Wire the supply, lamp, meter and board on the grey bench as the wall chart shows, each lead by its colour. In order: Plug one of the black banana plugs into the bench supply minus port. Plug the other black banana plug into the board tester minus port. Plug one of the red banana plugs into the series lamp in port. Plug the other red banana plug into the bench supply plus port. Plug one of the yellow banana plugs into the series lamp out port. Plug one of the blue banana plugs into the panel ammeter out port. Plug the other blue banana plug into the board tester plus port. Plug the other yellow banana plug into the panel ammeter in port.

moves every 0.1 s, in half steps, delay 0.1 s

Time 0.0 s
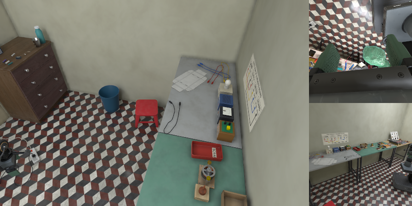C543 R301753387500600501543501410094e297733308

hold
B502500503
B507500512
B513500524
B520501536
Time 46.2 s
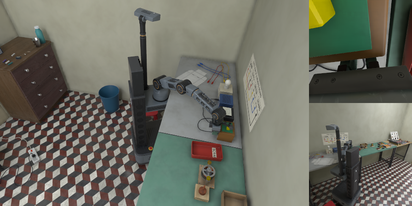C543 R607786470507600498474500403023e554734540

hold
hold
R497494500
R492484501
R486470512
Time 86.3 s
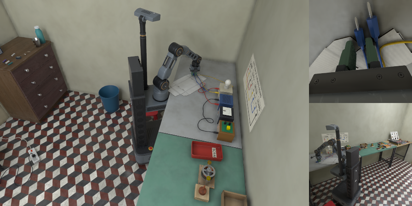C543 R600794663499600507600500505023e542698618

R499504514
R500502513
hold
hold
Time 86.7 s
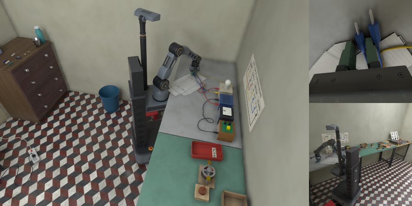C543 R600794665500600507600500505023e543699620

hold
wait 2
R500502500500500500478
hold
hold
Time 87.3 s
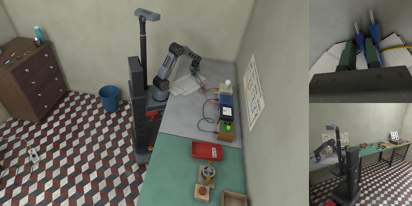C543 R600794665500600506600500505023e543699620

hold
hold
hold
R497500500
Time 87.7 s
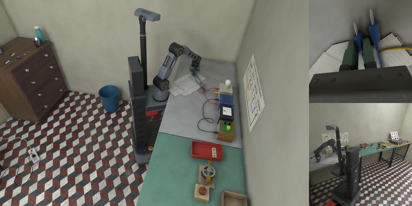C543 R600794665500600506600500505014e543699620

R500490497
R502474494
R506446489
R508422486
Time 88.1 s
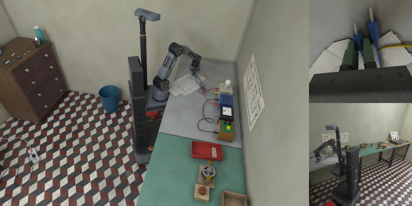C543 R600792665500600507600500505014e542698619

R509406482500506500500
R509398479500512500500
R509396472500516500500
R509394462500524500500
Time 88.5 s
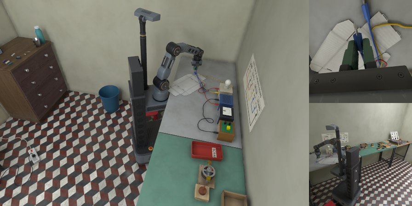C543 R601772661500600507600500501014e536694613

R507402445500532500500
R505416428499536502500
R504436410499538502500
R503454397500540500500
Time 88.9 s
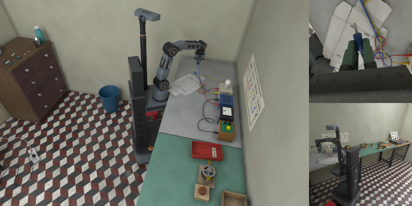C543 R603751649501600507598500479014e528691606

R499474389500542500500
R496490386497542500500
R495500385497542500500
R494502382499542502500
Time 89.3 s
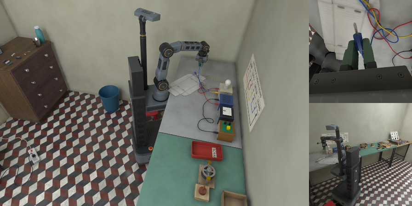C543 R603744625503600506586500449014e520690599

R497502382500540500500
R497504382498540499500
R496508384497542500500
R496514384497542500500
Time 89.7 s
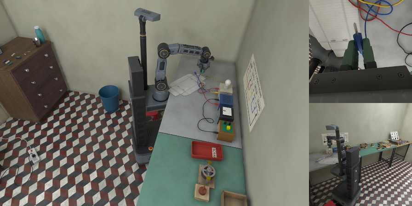C543 R602744603505600506569501428014e515689597

R497522385499542502500
R497528385499542502500
R499534389497540500500
R500540392497540500500
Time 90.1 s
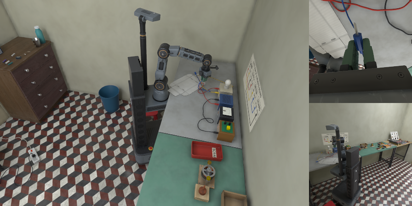C543 R601748574506600504539501408014e517689596

R500548394498540499500
R500554394498540499500
R501554397499540502500
R501556400499538502500
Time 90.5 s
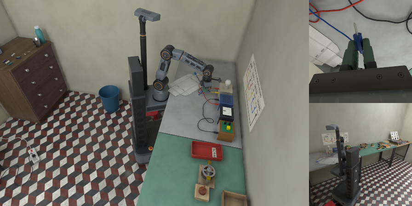C543 R601756554507600502513501401014e525690590

R499556399497534500500
R499556399498530499500
R503558401498524499500
R509560406500516500500
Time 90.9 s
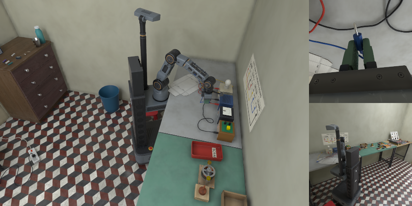C543 R601768529507600500483501401014e534694580

R522562421499510502500
R533564440
R534550466498502499500
R527532485
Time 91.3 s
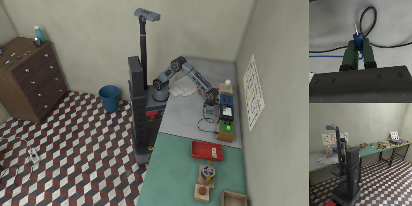C543 R605781512506600499474501403014e544703567

R514516495
R506508499
hold
hold
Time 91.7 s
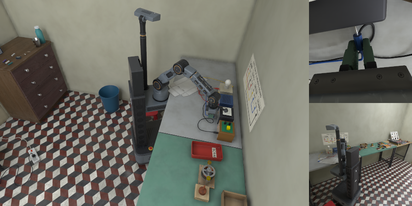C543 R609785510506600499474500404014e548706564

R501500498
R505500496
R510500497
R512502497
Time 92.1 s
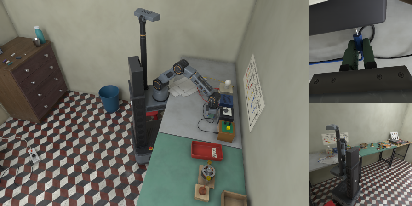C543 R609785510507600499474500403014e548706564

R511500496
R510500497
R510500497
R510500497
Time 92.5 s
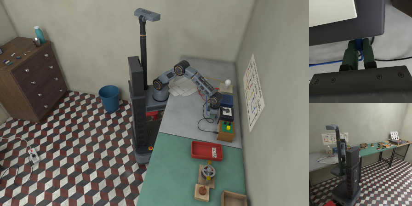C543 R612785509506600499474500403014e550707563

R510500497
hold
hold
R510498497498500499500
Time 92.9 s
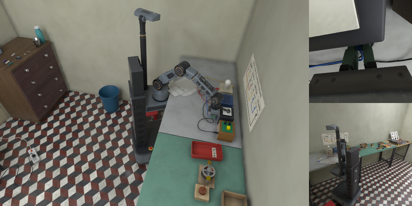C543 R613785508506600499474500403014e551708563

R515498497
R519498495498500496500
R519498495498500493500
R519496495
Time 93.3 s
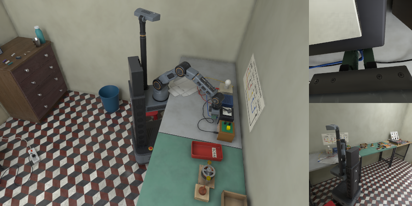C543 R614785508506600499474500403014e552709562

R523496493498500493500
R526496492
R530496490496500492500
hold
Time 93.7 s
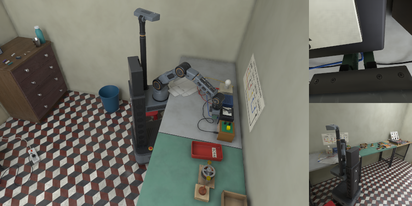C543 R615785508507600499474501403014e553710561

hold
R510498497498500496500
R500498500498500499500
R497500500
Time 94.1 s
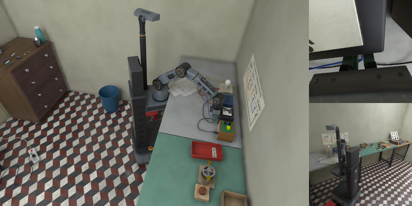C543 R616785508507600499474500403014e553710561

R498500503500500500500
hold
hold
R500500500500500500500
hold
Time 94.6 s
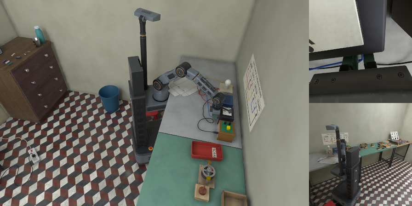C543 R616786508507600498474500404014e552710562

hold
hold
R500500500500500500513
hold
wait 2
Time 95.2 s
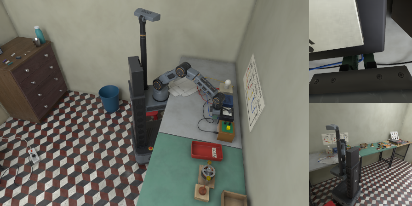C543 R616786508507600498474500404014e552710562

hold
hold
R497494500
R493484502
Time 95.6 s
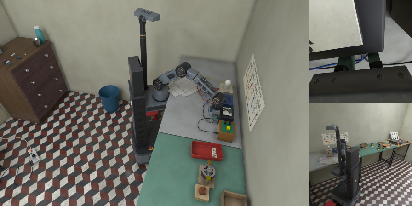C543 R616785508507600498474500404027e552710562

R489468511
R484450531
R482448557500496500500
R485464589500492500500
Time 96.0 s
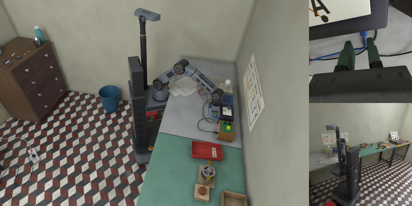C543 R613777512507600498474500403027e549706565

R488482611502484501500
R490488618502474501500
R490488618502462501500
R490488618500454500500
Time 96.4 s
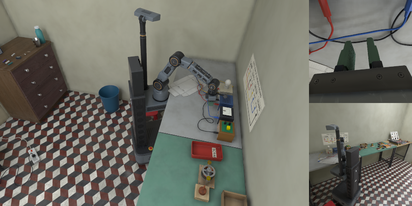C543 R610773533507600499486500401027e541697578

R490490621500450500500
R490490621502448501500
R492492620502446501500
R494494619503446500500
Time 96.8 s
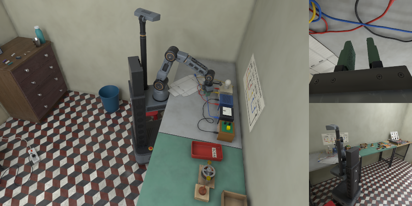C543 R608771563507600501527499404027e532692589

R496496620503446500500
R499500620502446501500
R500504621500446500500
R503506621500448500500
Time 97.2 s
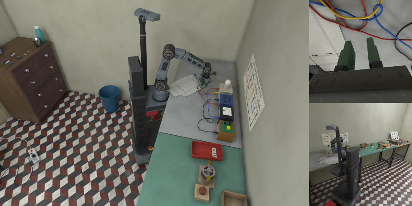C543 R607770589505600504563500422027e526690595

R504508619502448501500
R504510619502446501500
R506510620503446500500
R505508622503448500500
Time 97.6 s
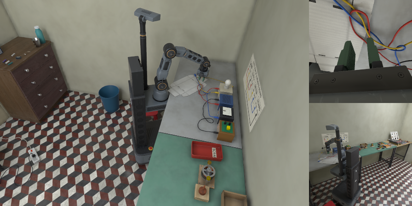C543 R607772615503600505588500453027e528691599

R506510620503450500500
R504516619500456500500
R504522614500466500500
R503530601503478500500
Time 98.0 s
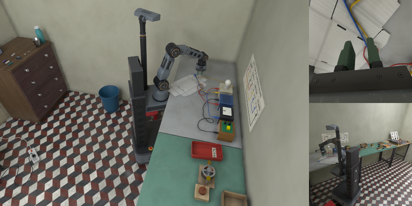C543 R608774638501600506599500483027e535693606

R503534578503488500500
R503528552
R503516530500498500500
R501506511
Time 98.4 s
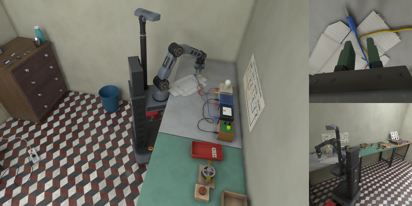C543 R608780655500600506600500494027e541696613

hold
R500502500
hold
hold
